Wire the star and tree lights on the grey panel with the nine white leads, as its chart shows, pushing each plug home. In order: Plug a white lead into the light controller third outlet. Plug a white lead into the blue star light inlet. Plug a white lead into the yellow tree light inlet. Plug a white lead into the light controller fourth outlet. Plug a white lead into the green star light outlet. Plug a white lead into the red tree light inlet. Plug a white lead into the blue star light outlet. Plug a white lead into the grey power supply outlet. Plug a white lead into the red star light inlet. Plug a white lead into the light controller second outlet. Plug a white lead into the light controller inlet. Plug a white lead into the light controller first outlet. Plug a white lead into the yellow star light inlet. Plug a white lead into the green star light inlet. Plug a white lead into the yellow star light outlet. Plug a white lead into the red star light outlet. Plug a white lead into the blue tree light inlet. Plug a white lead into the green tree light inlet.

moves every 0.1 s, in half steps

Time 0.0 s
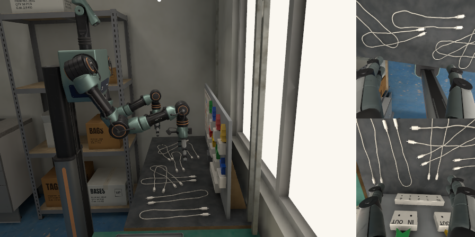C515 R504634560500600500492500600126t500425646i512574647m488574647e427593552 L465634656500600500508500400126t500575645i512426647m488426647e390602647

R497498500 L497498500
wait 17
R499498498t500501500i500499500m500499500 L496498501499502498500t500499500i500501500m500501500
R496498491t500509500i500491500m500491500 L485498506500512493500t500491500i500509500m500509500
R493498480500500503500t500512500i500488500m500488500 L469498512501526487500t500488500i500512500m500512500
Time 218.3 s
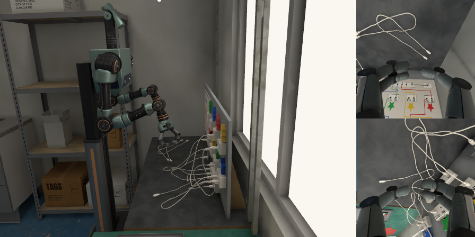C515 R486635588523596483590485542022t500480629i512519630m488519631e397601600 L476631721537593499503500600022t500520629i512481631m488481630e377593735

R437530437497574507500
R447542433497574507500
R454552429499574508500
R459558429500574507500
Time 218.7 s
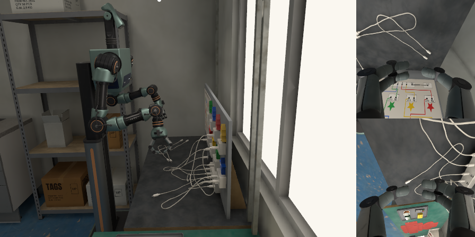C515 R474643574507596474599491491022t500480629i512519630m488519631e392600586 L476631721537593499503500600022t500520629i512481631m488481630e377593735

R460562428502576506500
R459564426503574508500
R459568419503574508500
R462572416504570505500
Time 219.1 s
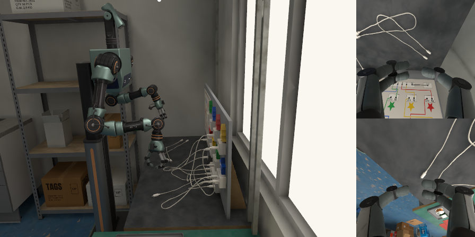C515 R466657559488596477581496442022t500480629i512519630m488519631e394595567 L476631721537593499503500600022t500520629i512481631m488481630e377593735

R481576422504564502500
R501578430504558502500
R528562457504542502500
R539542482501526502500
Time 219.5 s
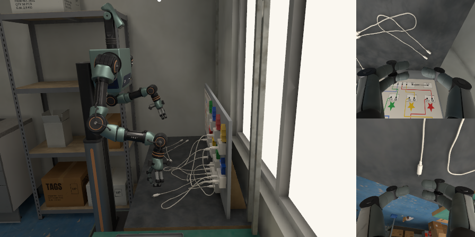C515 R465672545478597486553500415022t500480629i512519630m488519631e402592559 L476631721537593499503500600022t500520629i512481631m488481630e377593735

R530522498500514500500
hold
hold
hold
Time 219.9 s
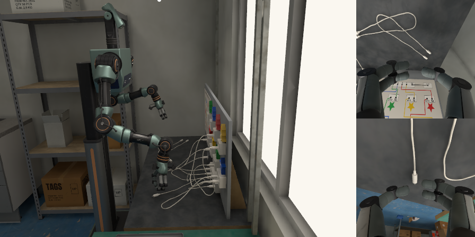C515 R469675545477596488547500412022t500480629i512519630m488519631e407594561 L476631721537593499503500600022t500520629i512481631m488481630e377593735

hold
R500498500
R503498500
hold
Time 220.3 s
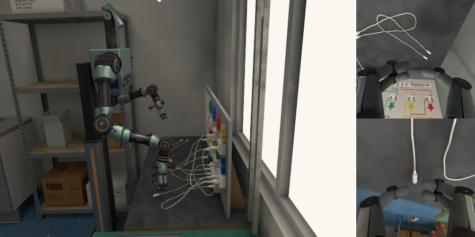C515 R469675545477597488547500412022t500480629i512519630m488519631e407594561 L476631721537593499503500600022t500520629i512481631m488481630e377593735

R500498500
hold
hold
R496518501500504500500
R494540502500508500500
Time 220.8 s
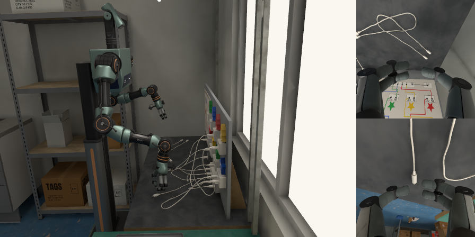C515 R469675545477597488547500412022t500480629i512519630m488519631e408594562 L476631721537593499503500600022t500520629i512481631m488481630e377593735

R495550504
R500542503
R500530503499502498500
R497518500
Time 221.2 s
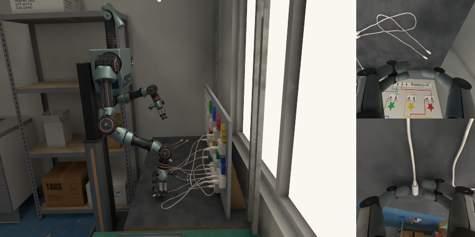C515 R469685545476596488544500410022t500480629i512519630m488519631e411596565 L476631721537593499503500600022t500520629i512481631m488481630e377593735

R498508501
R498502501
Ri500501502
Rt500504500i500498502m500496500
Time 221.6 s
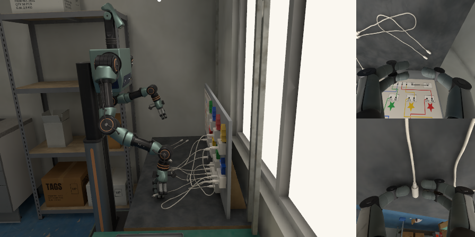C515 R469686545477597488543499410021t500480629i512518629m488519631e412596566 L476631721537593499503500600022t500520629i512481631m488481630e377593735

Rt500505500i500497501m500495500
Ri500496501m500495500
Rt500503500i500496501m500495500
Rt500503500i500496501m500495500
